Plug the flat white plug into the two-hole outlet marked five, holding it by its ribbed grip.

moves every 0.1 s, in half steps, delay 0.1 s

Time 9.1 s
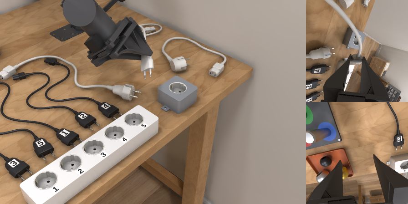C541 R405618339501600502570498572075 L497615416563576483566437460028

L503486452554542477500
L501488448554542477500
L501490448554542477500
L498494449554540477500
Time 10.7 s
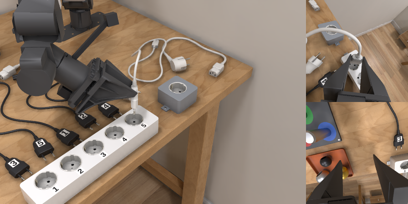C541 R405618339501600502570498572075 L491618391575565493507482402028

L496500492
hold
hold
L495510489513506492500
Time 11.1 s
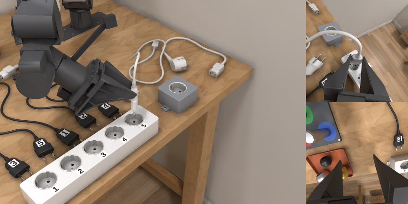C541 R405618339501600502570498572075 L491618391576565494505485401028

L495522486518508493500
L493532485520508493500
L495536486523508492500
L494530488520508493500
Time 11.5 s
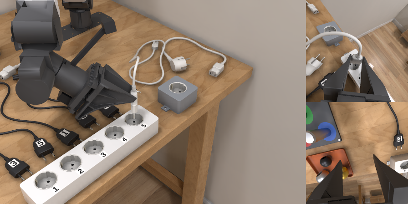C541 R405618339501600502570498572075 L491621390577564496504489401028

L495522489519508491500
L497512490
L497508490
L497504490510506493500
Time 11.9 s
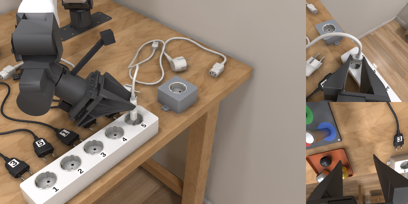C541 R405618339501600502570498572075 L491625390577563498502495400028

hold
hold
hold
L495508489
L495514489508504496500
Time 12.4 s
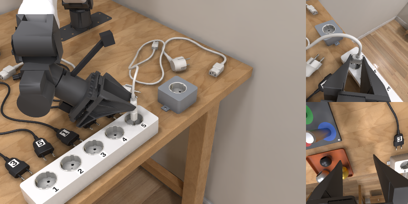C541 R405618339501600502570498572075 L491625390578563498501496400028

L497520488511504495500
L495526489
L493538492512504501500
L488552499513504509500
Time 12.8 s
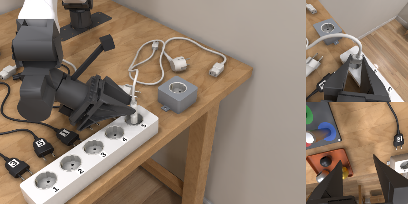C541 R405618339501600502570498572075 L491627389578563499501497400028

L480580507515504521500
L471612516516502532500
L459650529521502545500
L445684541525500558500
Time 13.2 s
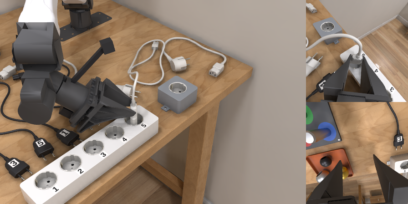C541 R405618339501600502570498572075 L490629389577564499501498400028

L435704551529500566500
L429712557531500570500
L426714560531498572500
L430702558532500571500
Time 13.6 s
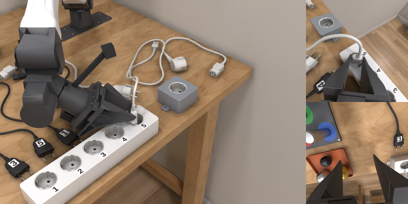C541 R405618339501600502570498572075 L490633389576565498501496400028

L444666546526500559500
L459624532520500544500
L473580520510500530500
L486538512504500515500
L496494505497500500500
L504452501489498487500
L509426494485498479500
L513410492482498474500
L513408492481498471500
L513408492
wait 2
L508444493487500483500
L502472497493500492524
L502478497494500495500
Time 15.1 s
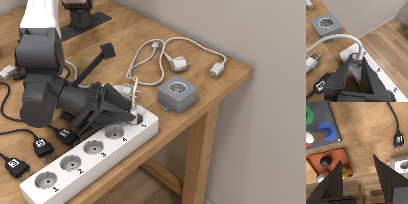C541 R405618339501600502570498572075 L491631389578563498501495400028

L500482497
hold
L497478498
L482454494490500500500
L466428492486502502500
L444398491483504503500
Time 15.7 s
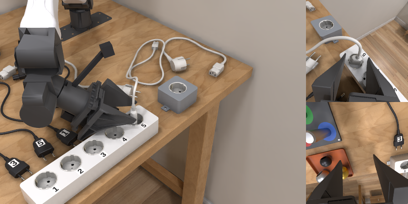C541 R405618339501600502570498572075 L491630389579561498501495400052

L427370491479508505500
L418354494475510504500
L419356502476512505500
L431388516485512504500
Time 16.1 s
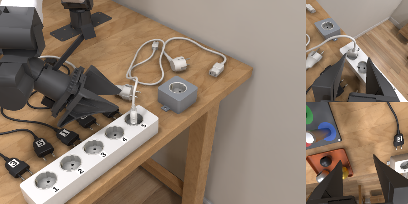C541 R405618339501600502570498572075 L481618387578561490496489401052

L448424527493510502500
L470456528
L485478527
hold
